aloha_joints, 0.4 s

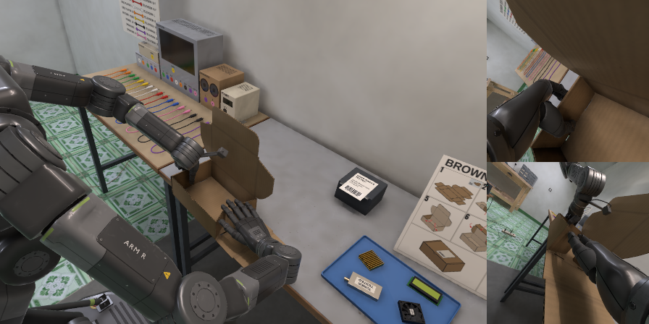R joints 26 47 -45 61 137 -66 -111, 428 -251 796, 14 52 -84, 18 82 54, 30, tips 55 104 74, 27 143 97, 5 153 102, -18 145 97, -40 124 83. L joints 65 -1 -99 71 39 -106 135, 468 23 835, 5 8 -100, -52 -85 -10, 39, tips 10 -20 123, 24 -74 125, 7 -74 125, -9 -37 62, -21 -39 60. Torso joints 365. Base. Camera -13 -678 1555, 57 55 -61, 72 -69 6
[1.140, -0.019, -1.728, 1.235, 0.675, -1.846, 2.361, 0.40, 0.010, -0.020, 0.123, 0.024, -0.074, 0.125, 0.007, -0.074, 0.125, -0.009, -0.037, 0.062, -0.021, -0.039, 0.060, 0.455, 0.812, -0.777, 1.066, 2.390, -1.144, -1.938, 0.31, 0.055, 0.104, 0.074, 0.027, 0.143, 0.097, 0.005, 0.153, 0.102, -0.018, 0.145, 0.097, -0.040, 0.124, 0.083, 0.365, 0.000, 0.000, 0.000]

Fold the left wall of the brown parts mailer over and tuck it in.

[1.135, -0.036, -1.733, 1.212, 0.673, -1.850, 2.356, 0.42, 0.011, -0.019, 0.124, 0.024, -0.074, 0.125, 0.007, -0.074, 0.125, -0.010, -0.039, 0.065, -0.021, -0.039, 0.060, 0.466, 0.811, -0.806, 1.068, 2.356, -1.126, -1.904, 0.29, 0.054, 0.104, 0.075, 0.028, 0.140, 0.100, 0.004, 0.153, 0.103, -0.019, 0.143, 0.100, -0.036, 0.110, 0.096, 0.364, 0.000, 0.000, 0.001]
